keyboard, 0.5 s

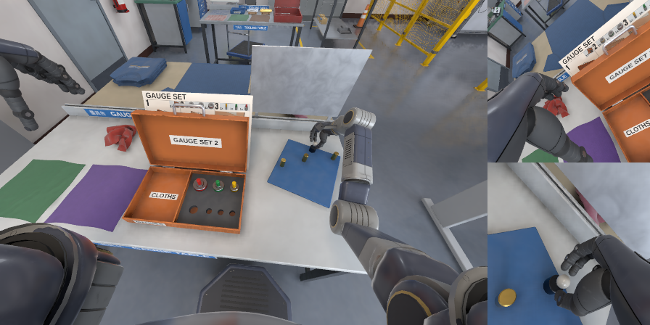R 323 544 535, 0 100 -1, -15 1 99, 30, tips 15 24 124, 24 69 126, 6 69 126, -10 40 66, -22 39 59. L -367 192 293, 0 100 0, -9 0 -100, 96, tips 15 12 123, 21 -106 124, 4 -106 125, -13 -107 122, -28 -104 102. Base. Head 5 52. Camera 606, 0 79 61, 100 0 0

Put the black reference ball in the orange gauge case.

R> f2 x11 thumb 0 5 0 index 0 -7 0 middle 0 -5 0
